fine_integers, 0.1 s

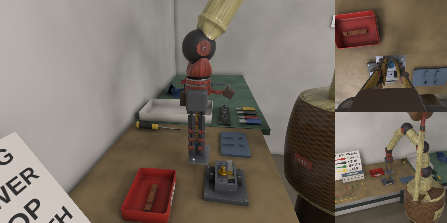R 549 -49 94, 0 0 -100, -47 -88 0, 24. Camera 753 448 412, -22 -91 -36, -97 25 -4
54874,-4916,9356,30465,-7558,59,2391

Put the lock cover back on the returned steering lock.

53074,-2100,9910,30478,-7557,-44,0
